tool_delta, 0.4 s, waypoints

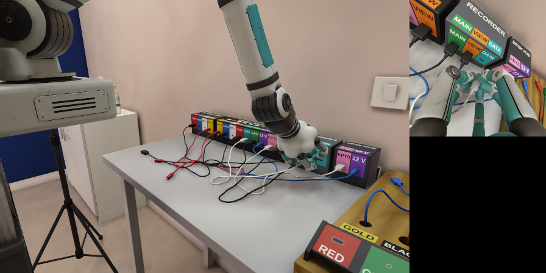R 294 272 657, 59 68 43, 39 22 -89, 17, tips 0 -17 143, 12 -4 142, 7 10 142, -8 18 144, -18 -10 144. Base. Camera 350, -1 29 96, 100 3 0

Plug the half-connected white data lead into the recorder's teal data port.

R509494533506498494486t500500500i500501500m500500500r499493498l503505498 B500500500
